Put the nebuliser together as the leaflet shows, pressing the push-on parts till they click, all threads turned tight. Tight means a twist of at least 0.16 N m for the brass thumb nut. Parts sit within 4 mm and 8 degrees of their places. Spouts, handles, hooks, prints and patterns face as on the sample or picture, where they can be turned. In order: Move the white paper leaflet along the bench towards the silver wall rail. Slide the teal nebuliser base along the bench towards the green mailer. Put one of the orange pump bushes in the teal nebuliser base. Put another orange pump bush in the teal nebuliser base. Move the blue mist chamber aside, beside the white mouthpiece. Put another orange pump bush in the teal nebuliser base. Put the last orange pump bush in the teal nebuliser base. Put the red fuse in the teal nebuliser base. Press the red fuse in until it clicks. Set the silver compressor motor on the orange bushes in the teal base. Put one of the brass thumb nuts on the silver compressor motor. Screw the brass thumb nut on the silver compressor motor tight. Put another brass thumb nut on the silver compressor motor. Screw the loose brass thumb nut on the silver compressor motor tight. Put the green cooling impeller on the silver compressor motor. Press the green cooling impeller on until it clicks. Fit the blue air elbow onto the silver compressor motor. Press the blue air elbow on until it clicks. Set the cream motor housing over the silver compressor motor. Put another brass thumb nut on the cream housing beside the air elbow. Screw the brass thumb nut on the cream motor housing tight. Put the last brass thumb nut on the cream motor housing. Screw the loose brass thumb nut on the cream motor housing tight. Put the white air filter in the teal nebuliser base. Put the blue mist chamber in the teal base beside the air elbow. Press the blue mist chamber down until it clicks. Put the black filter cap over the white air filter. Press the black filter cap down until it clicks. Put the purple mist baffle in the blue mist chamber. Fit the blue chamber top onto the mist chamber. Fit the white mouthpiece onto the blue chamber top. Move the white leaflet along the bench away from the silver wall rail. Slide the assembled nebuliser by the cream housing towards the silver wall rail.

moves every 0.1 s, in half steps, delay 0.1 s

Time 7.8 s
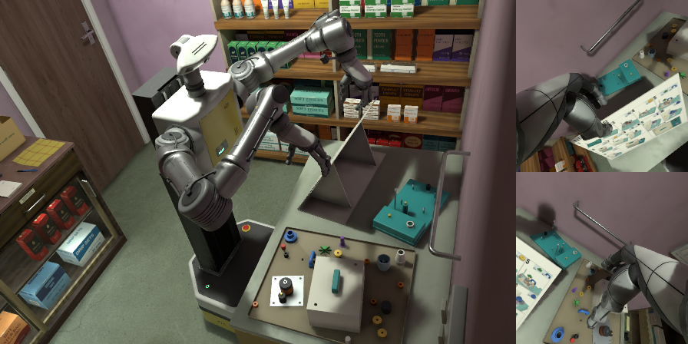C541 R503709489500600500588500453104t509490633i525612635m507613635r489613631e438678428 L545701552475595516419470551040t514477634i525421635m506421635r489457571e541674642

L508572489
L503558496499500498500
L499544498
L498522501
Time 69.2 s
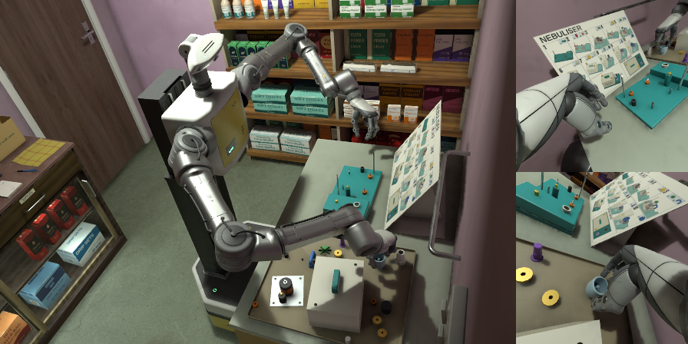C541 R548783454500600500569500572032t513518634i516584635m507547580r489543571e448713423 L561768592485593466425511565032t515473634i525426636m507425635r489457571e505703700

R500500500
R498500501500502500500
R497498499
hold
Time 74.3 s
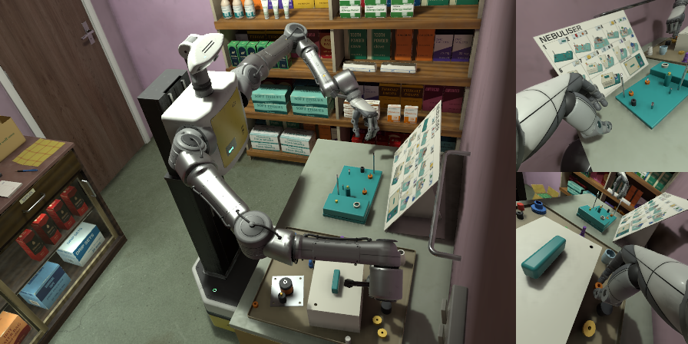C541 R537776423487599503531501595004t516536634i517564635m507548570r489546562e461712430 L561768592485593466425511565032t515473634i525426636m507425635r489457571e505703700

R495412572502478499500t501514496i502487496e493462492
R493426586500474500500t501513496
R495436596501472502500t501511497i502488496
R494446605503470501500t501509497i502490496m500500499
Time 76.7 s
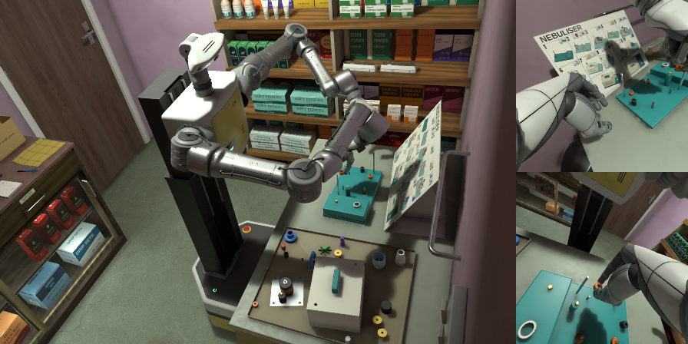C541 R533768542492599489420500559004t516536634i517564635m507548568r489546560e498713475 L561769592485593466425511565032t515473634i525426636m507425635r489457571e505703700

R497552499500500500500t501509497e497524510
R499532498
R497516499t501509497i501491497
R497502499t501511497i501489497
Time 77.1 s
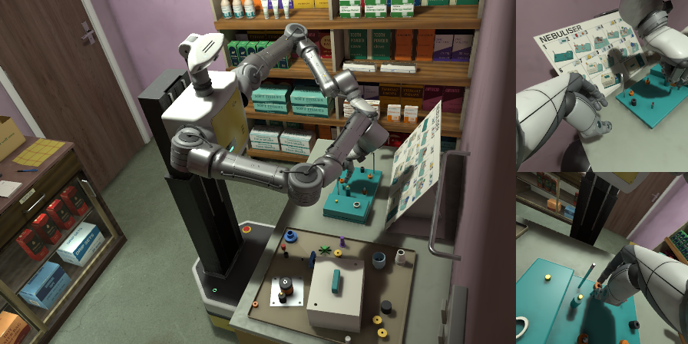C541 R533779543492599489419500559004t516536634i518564635m507548567r489546560e497719477 L561769592485593466425511565032t515473634i525426636m507425635r489457571e505703700

Rt501514496i501487496
Rt501514496
Rt501512496
Rt501510497i502489496
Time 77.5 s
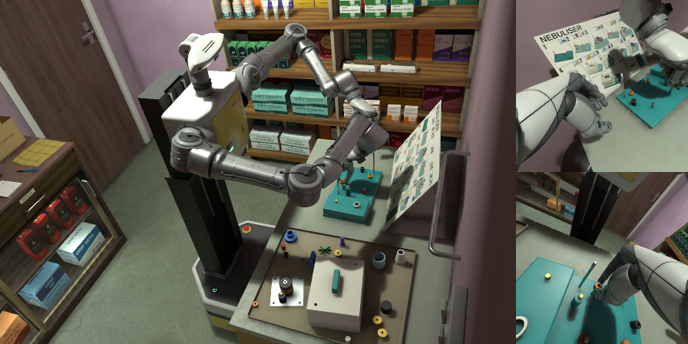C541 R533779543492599489419500559004t516537634i517564636m507548567r489546560e497719477 L561768592485593466425511565032t515473634i525426636m507425635r489457571e505703700

R499498496t501508498i502491497
Rt500507498i501492497
Rt501508498m499500501
Rt501510497i501491497
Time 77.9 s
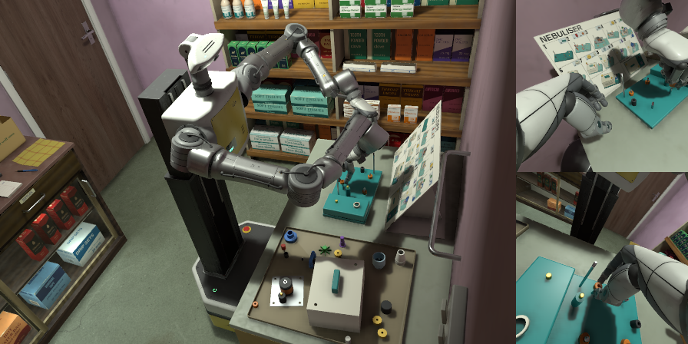C541 R533779542492599489419500559004t516536634i517564635m507548567r489546560e497719477 L561768592485593466425511565032t515473634i525426636m507425635r489457571e505703700

Rt501513496i502488496
Rt501515496i502486496
R498502501t501514496
R500508500t501514495i502486495
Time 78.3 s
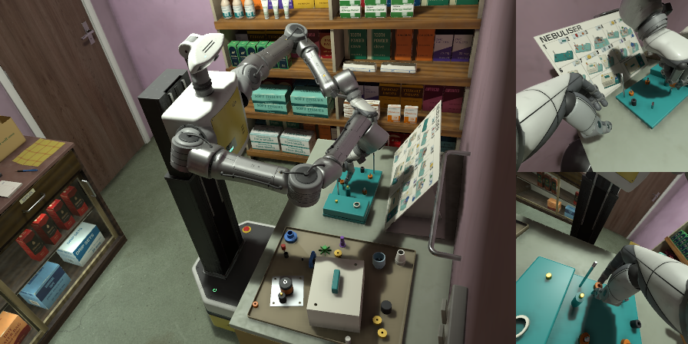C541 R533779542492599489419500559003t516537634i517564636m507548568r489546560e497719477 L561768592485593466425511565032t515473634i525426636m507425635r489457571e505703700

R500512500t501511497i502488496
R498512501t500508498i501491497m500500499
R497512499t500506498i501493498m501500500
R497512499t500506498i501494498m500500501r500500501
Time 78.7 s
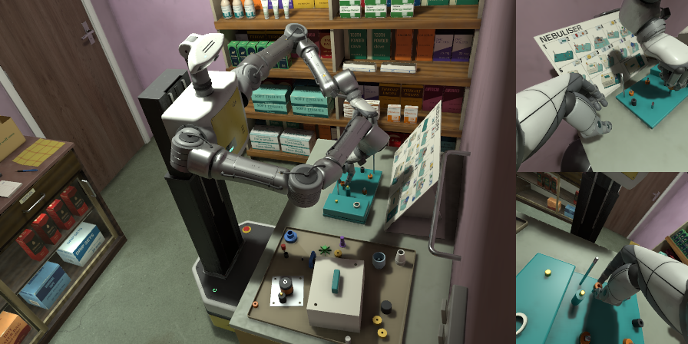C541 R533781543492599489419500559004t516536634i517564636m507548568r489546560e497720478 L561769592485593466425511565032t515473634i525426636m507425635r489457571e505703700

R497512499t500505498i501495498m500500502r500499502
R497514499t500507498i501494498m500500503
R497514499t501511497i502490497m500500501
R497514499t501514496i502486496
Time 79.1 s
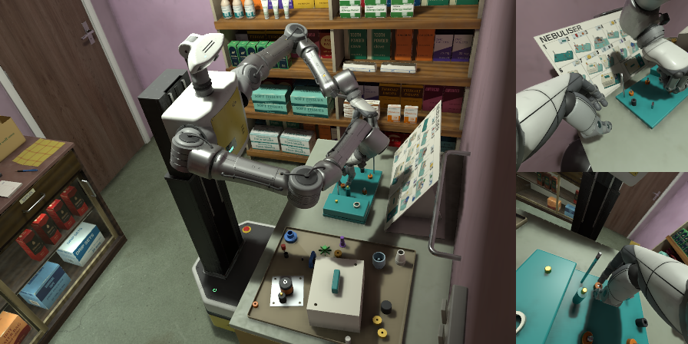C541 R533785543492599489419500559004t516536634i517564635m507548570r489546562e497722479 L561768592485593466425511565032t515473634i525426636m507425635r489457571e505703700

R497512499t501514496m500500498r500501499
R497510499t501514496i502486495
Rt501513496
Rt501511497i502489496r500500499
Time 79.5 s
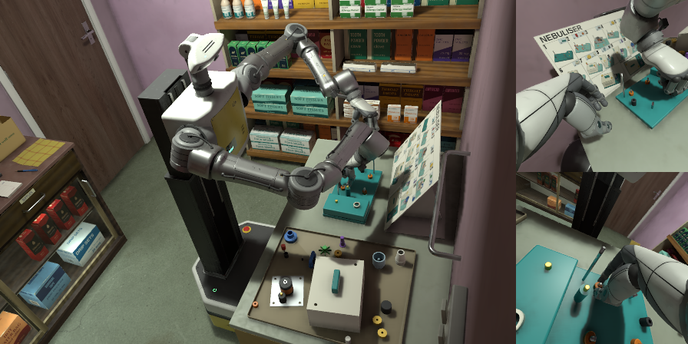C541 R533788542492599489419500559003t516537634i517564636m507548568r489546561e497724479 L561768592485593466425511565032t515473634i525426636m507425635r489457571e505703700

R496498500t500510497i501491497
Rt500509497
Rt501507498i501493498
Rt500503499i500497499
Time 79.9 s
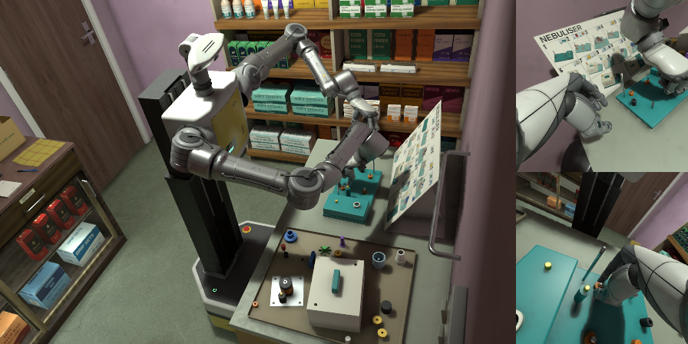C541 R533788542492599489419500559004t516536634i517564635m507548568r489546560e497724479 L561768592485593466425511565032t515473634i525426636m507425635r489457571e505703700

Rt500500501i501500500
Rt500499500i500501500
hold
Rt500499500i500501500
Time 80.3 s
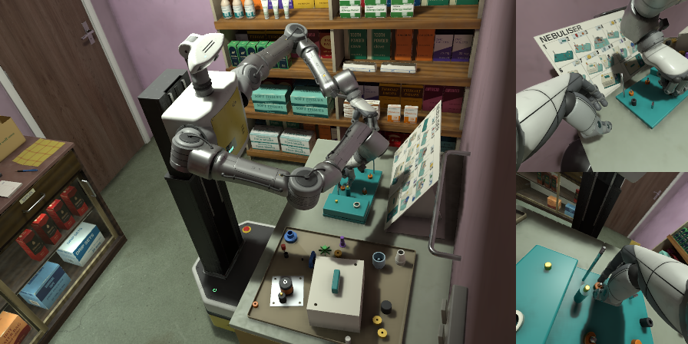C541 R533788542492599489419500559006t516535635i517565636m507548568r489546560e497724479 L561768592485593466425511565032t515473634i525426636m507425635r489457571e505703700

Rt500497500i500503500
Rt499494500i499507500m500500502r500499503
Rt499496500i499506500m500497505r500498506
Ri499503500m500499507r500498508
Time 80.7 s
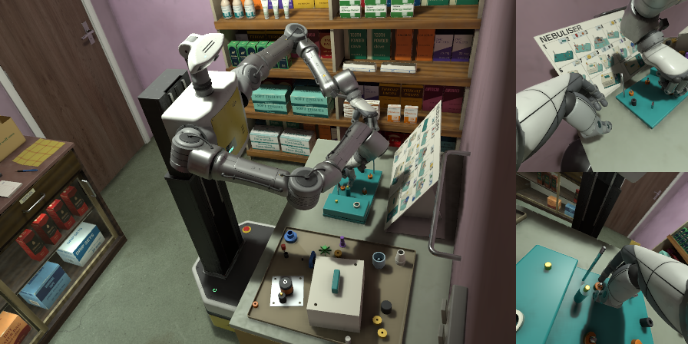C541 R533788542492599489419500559013t515531634i517570636m507548569r489546562e497724479 L561768592485593466425511565032t515473634i525426636m507425635r489457571e505703700

R497494499m500500504r500498507
R497480499t500499500i500501500m500500503r500499505
R497460499m500500502
R497438499e506464493
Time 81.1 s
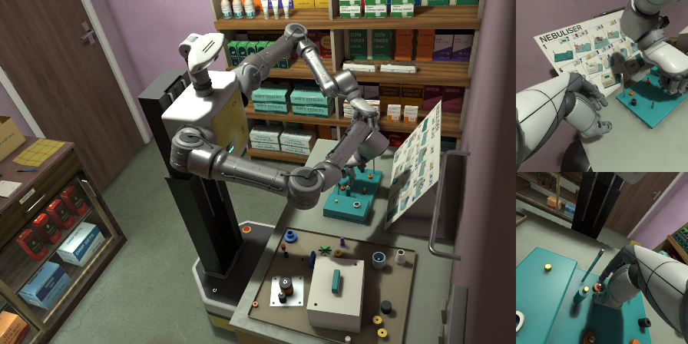C541 R533785543492599489419500559014t515529635i516573636m507546575r489543570e497723479 L561769592485593466425511565032t515473634i525426636m507425635r489457571e505703700

R496420495502502499500m500500502e505456485
R489414487502504499500m499500502e502454476
R481416477500508500500m499500502e492458462
R471424462500512500500m500500502e482462445
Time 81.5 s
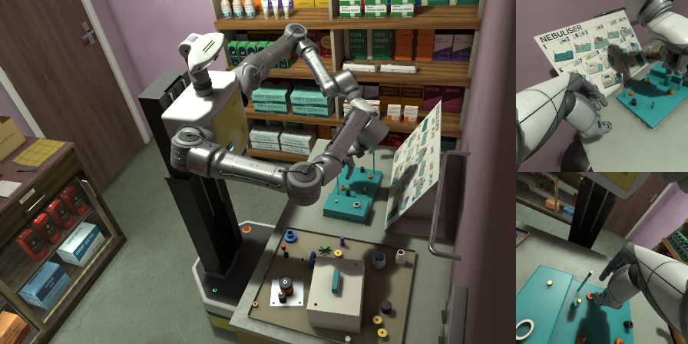C541 R532770541493599490420500560015t515529634i517573636m507546577r489543571e497715474 L561768592485593466425511565032t515473634i525426636m507425635r489457571e505703700

R458434445502518499500m500501502e468470425
R446448428503524501500m500501502e450478406
R437460417503528501500e433484395
R432472410502530499500e420492393
